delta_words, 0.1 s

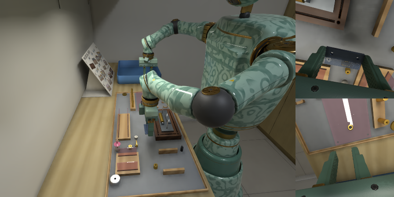R 11 431 1045, 0 100 0, -100 0 -10, 27. L 20 475 588, 1 100 0, 11 0 -99, 67. Base. Camera 570, 1 49 87, 100 -3 0

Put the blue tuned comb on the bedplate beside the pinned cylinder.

R right 0 L right 19 up 30 away 27 tipaway 0 close 11 B500500500
